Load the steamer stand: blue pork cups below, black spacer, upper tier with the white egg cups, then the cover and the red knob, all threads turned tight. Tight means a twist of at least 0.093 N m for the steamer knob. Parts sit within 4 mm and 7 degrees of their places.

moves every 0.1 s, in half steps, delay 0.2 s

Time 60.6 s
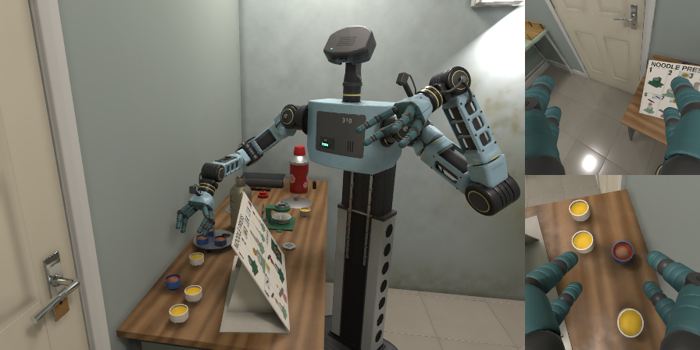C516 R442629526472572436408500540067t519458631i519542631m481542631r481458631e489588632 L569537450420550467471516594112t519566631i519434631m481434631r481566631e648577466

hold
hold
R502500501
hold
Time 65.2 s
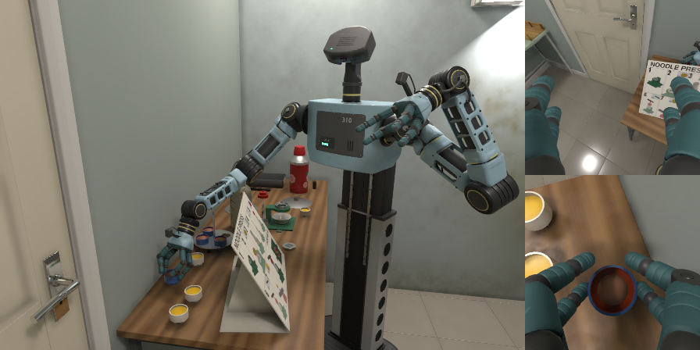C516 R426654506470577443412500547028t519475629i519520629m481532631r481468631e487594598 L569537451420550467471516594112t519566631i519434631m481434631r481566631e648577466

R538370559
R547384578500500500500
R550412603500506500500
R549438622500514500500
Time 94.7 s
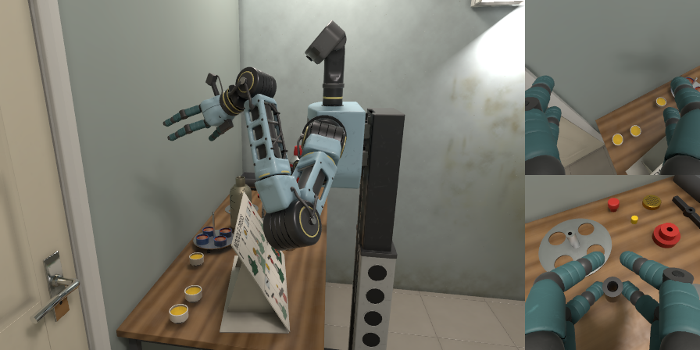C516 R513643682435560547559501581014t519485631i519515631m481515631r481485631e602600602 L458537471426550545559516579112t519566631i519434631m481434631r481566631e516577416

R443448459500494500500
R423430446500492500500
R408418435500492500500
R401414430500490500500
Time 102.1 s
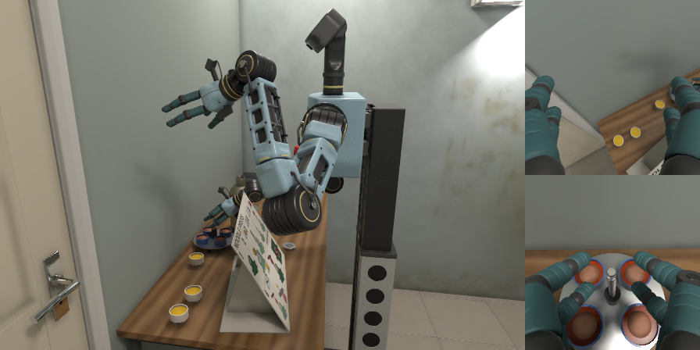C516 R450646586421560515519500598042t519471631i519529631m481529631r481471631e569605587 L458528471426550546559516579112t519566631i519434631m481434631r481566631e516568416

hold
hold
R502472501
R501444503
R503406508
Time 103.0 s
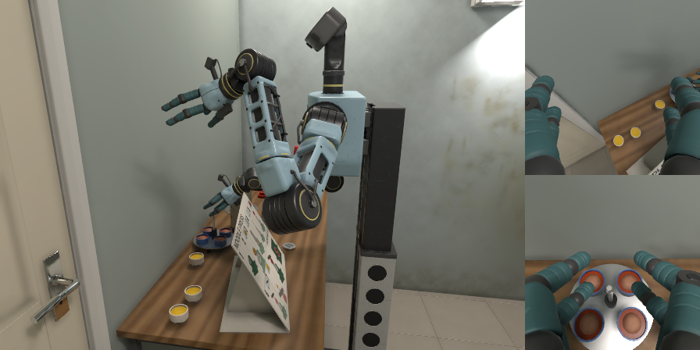C516 R450629588422560515519500598042t519471631i519529631m481529631r481471631e569605590 L458528471426550546559516579112t519566631i519434631m481434631r481566631e516568416

R515396593498502488500t500503500i500497500m500497500r500503500e466496551
R519422614497504486500t500506499i500491498m500491498r500508498e470492561
R519446630497504486500t500500501i500500501m500501500r500499500
R521474637496504483500
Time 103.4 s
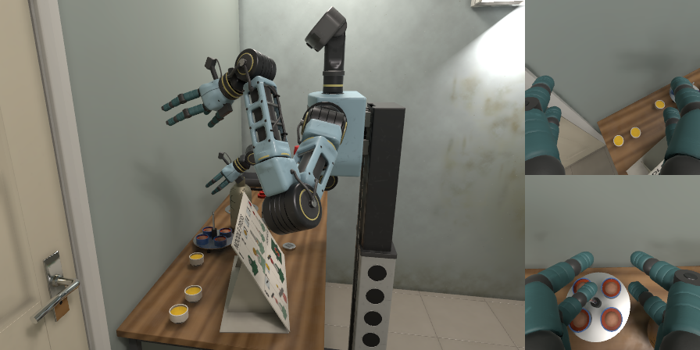C516 R452612601425565515520500598034t519475631i519525630m481524631r481476631e564605598 L457528471426550546559516579112t519566631i519434631m481434631r481566631e516568416

R521494641496504483500i500503501r500497501
R523510642496504483500
R521518641496504483500e493480564
R521522637497506481500
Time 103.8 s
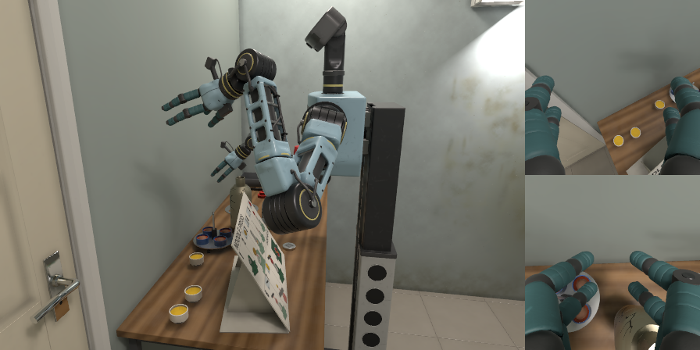C516 R455609623432572515522500598035t519474631i519525631m481526631r481474631e562602608 L457528471426550546559516579112t519566631i519434631m481434631r481566631e516568416

R519526630497506481500
R524534614496506483500
R530544599497506486500
R540560591498506490500
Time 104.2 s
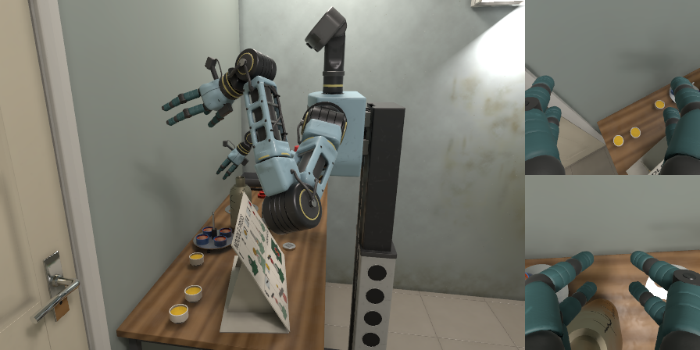C516 R459614644440579514524501597036t519474632i519526631m481526631r481474631e560599617 L458528471426550546559516579112t519566631i519434631m481434631r481566631e516568416

R550576588499506493500
R556590589500504496500
R559596588500504496500
R560602584
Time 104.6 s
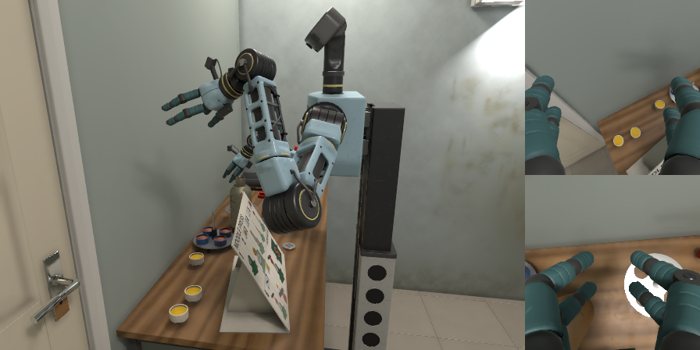C516 R465625659444582515527501596036t519474632i519526631m481526631r481474631e564598619 L458528471426550546559516579112t519566631i519434631m481434631r481566631e516568416

R561604578500502496500
R560606573
R559602566502502496500e512492514
R552590557502502496500
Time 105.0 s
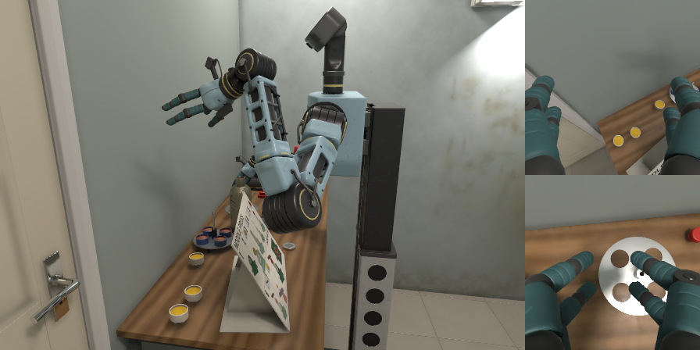C516 R475642672446583514527501596036t519474632i519526631m481526631r481474631e568597620 L458528471426550546559516579112t519566631i519434631m481434631r481566631e516568416

R542572544
R526546526
R514522512
hold
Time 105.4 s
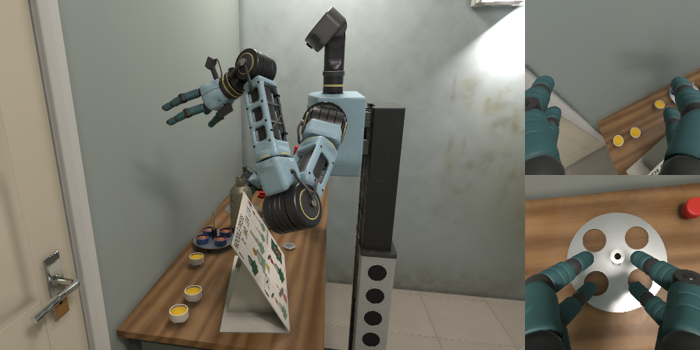C516 R482655680447584515528501596036t519474632i519526631m481526631r481474631e568596622 L458528472426550546559516579112t519566631i519434631m481434631r481566631e516568416

hold
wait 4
R499498497
hold
hold
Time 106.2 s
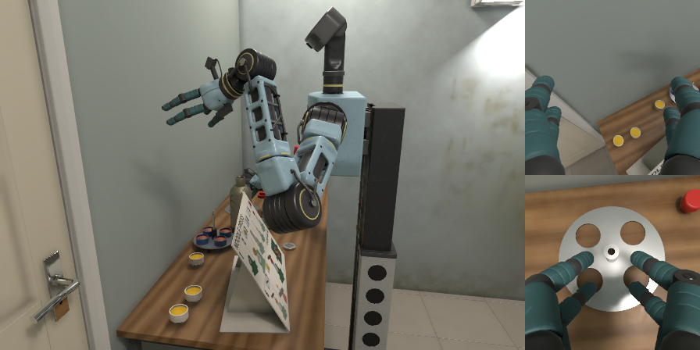C516 R483656680448584515528500596036t519474632i519526631m481526631r481474631e568596622 L458528471426550545559516579112t519566631i519434631m481434631r481566631e516568416

hold
hold
R493514501
R486528503
R483544504
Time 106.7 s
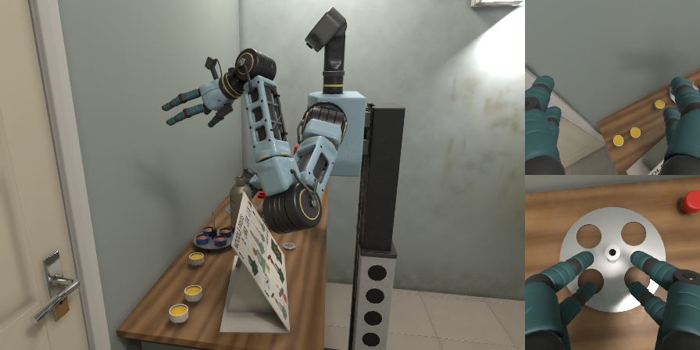C516 R482656680448584515528500596036t519474632i519526631m481526631r481474631e568596622 L458528471426550545559516579112t519566631i519434631m481434631r481566631e516568416

R486548503
R493544501
R497536501t500506499i500495500m500496500r500505500
R500524500
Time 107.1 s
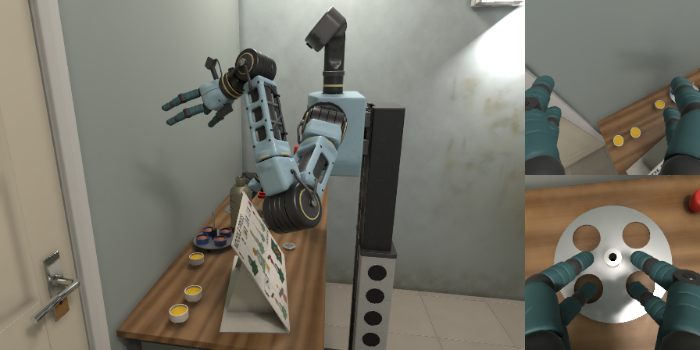C516 R479662681448584515528500596036t519474632i519526631m481526631r481474631e562596622 L457528471426550545559516579112t519566631i519434631m481434631r481566631e516568416

Rt500506500i500495500m500496500
R501506498t500505500i500495500m500496500r500505500
Rt500504500i500495500m500496500r500505500
Rt500505500i500495500m500496500
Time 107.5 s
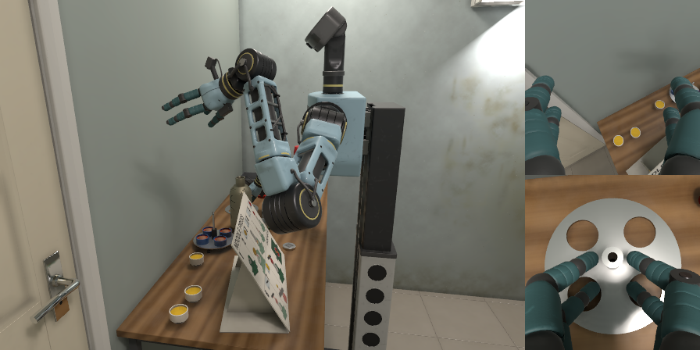C516 R479666681448584515528500596025t519480631i519521631m481522631r481479631e561596622 L458528471426550545559516579112t519566631i519434631m481434631r481566631e516568416

Rt500505500i500495500m500496500r500505500
Rt500505500i500499500m500496500r500505500
Rt500499499m500496500
Rt500499499i500500499m500496500r500505500
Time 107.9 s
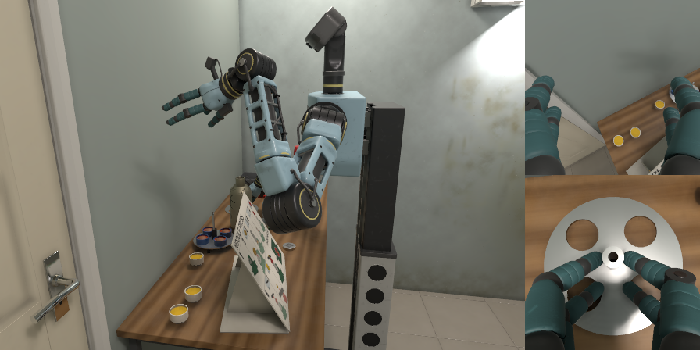C516 R479667681448584515528500596017t519484631i519518632m481518631r481483631e561596622 L458528471426550545559516579112t519566631i519434631m481434631r481566631e516568416

Rm500496500r500505500
Rm500496500
Rt500499500m500496500r500505500
Rm500496500r500505500
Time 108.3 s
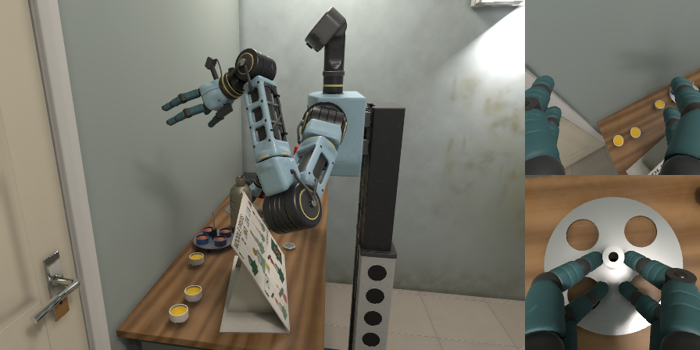C516 R479667681448584515528500596019t519483631i519518631m481513631r481490631e561596622 L458528471426550545559516579112t519566631i519434631m481434631r481566631e516568416

Rm500496500r500505500
Rt500503499i500494498m500496498r500505498
Rt500512496i500481493m500484492r500516491
Rt500519491i500470485m500474483r500526482
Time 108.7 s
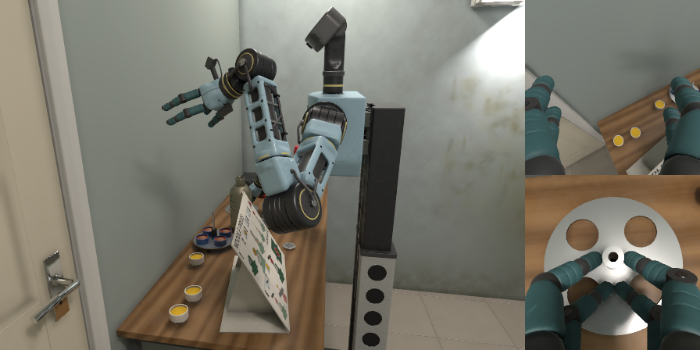C516 R479667681448584515528500596019t519483631i519518631m481509631r481494631e561596622 L458528471426550545559516579112t519566631i519434631m481434631r481566631e516568416

Rt500521490i500468482m500471481r500528479
Ri500468482m500471481r500528480
Rt500518492i500472485m500475484r500525483
R503496499t500512496i500480491m500483491r500517490
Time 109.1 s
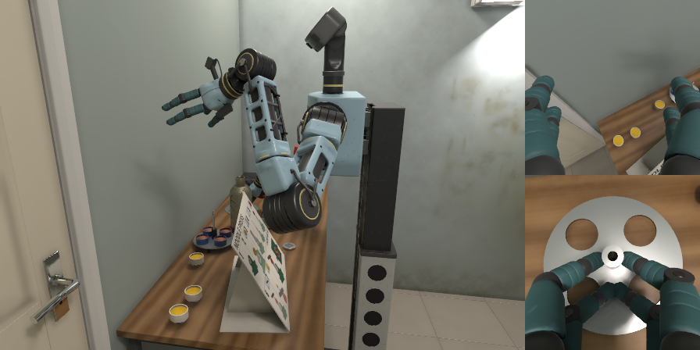C516 R479667681448584515528500596013t518486630i519515630m481507629r481497629e561596622 L458528471426550545559516579112t519566631i519434631m481434631r481566631e516568416

R502492501t500504499i500491496m500485494r500514493
R503480499t500505499i500491496m500482491r500518490
R501458498t500497504i500505505m500499502r500499502
R500428494t500498503i500504504m500498501r500500501
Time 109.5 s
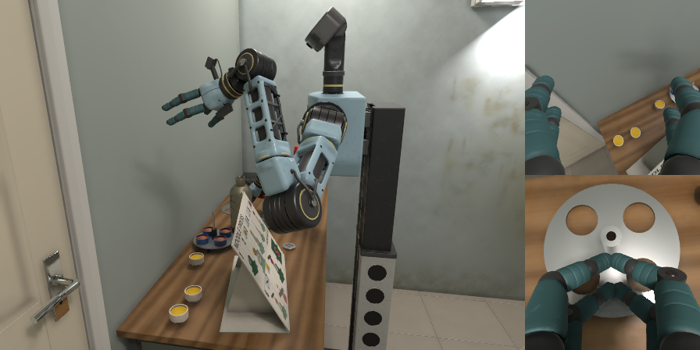C516 R479666681447584515528500596000t518493628i519505627m481507630r481496630e561596622 L458528471426550545559516579112t519566631i519434631m481434631r481566631e516568416

R499416491t500500503i500502504m500497501
R499434493t500503501i500498502
Rt500504500i500496500
Rt500506497i500491496m500488495r500511495
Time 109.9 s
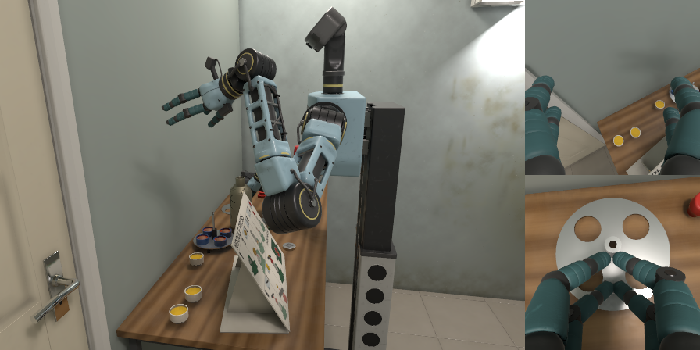C516 R479656680448584516528500596001t518492631i519508631m481507632r481494632e566596622 L458528471426550545559516579112t519566631i519434631m481434631r481566631e516568416

Rt500514492i500478487m500476486r500523486
Rt500513493i500479488m500477487r500523487
R499502502t500509495i500484491m500483490r500517490
R495510507t500499498i500496496m500494495r500505495
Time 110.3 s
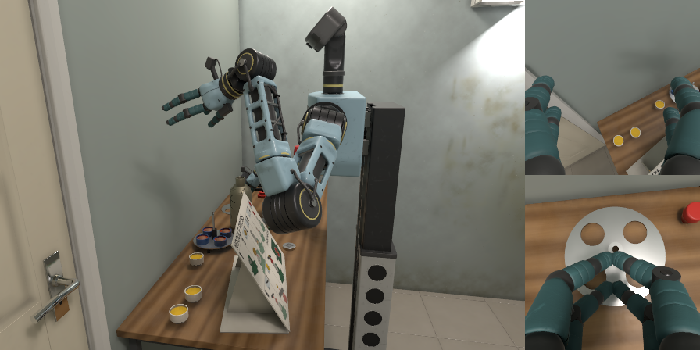C516 R479653679448584515528500596000t518495630i519505631m481505631r481495631e566596623 L457528471426550545559516579112t519566631i519434631m481434631r481566631e516568416

R490516509t500486501i500512500m500512499r500488499
R492514510t500479501i500522501m500522500r500478500
Rm500521501
hold
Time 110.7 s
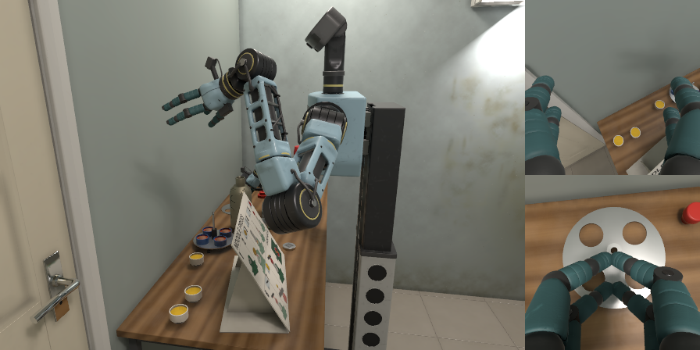C516 R478654680447584515528500596000t518491630i519507629m481507630r481493630e564596623 L458528471426550545559516579112t519566631i519434631m481434631r481566631e516568416

Rm500506500
Ri500502500r500498500
hold
Rt500501500m500499500
